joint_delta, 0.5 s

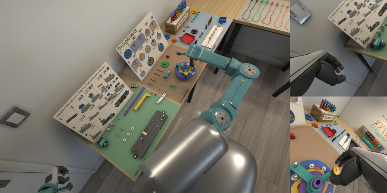R joints 124 104 -108 105 49 -95 89, 349 -662 92, 0 0 -100, 0 -100 0, 38, tips 16 20 124, 24 73 125, 6 73 125. L joints 118 67 -102 104 83 -57 23, 571 318 143, -1 0 -100, -95 30 1, 16, tips 15 -31 125, 24 -63 126, 7 -63 126. Torso joints 216. Base. Camera 156 47 916, 36 -33 -87, -83 -55 -13

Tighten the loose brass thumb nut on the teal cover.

R522589514529526660207499t500500500i500500500m500500500 L499499499500499501500500t500501500i500500500m500500500
